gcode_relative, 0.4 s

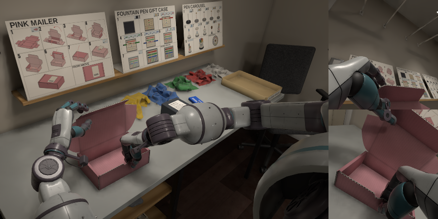R 668 26 53, 2 -1 -100, 100 -6 2, 0, tips 20 47 153, 28 63 154, 7 64 155. L 800 130 237, 39 -86 -32, -59 3 -80, 25, tips 21 -35 153, 30 -80 154, 6 -81 154. Base. Camera 109 525 763, 55 -65 -52, -72 -69 10

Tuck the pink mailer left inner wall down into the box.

T1 G91 G1 X0.0 Y-0.1 Z6.5 A0.0 B0.0 C0.0 S0.2
T1 M100 (thumb) -4.1 -30.1 12.2
T1 M100 (index) -1.1 20.9 9.4
T1 M100 (middle) 0.0 10.5 5.3
T2 G91 G1 X-17.5 Y39.0 Z15.2 A0.0 B0.0 C0.0 S24.2
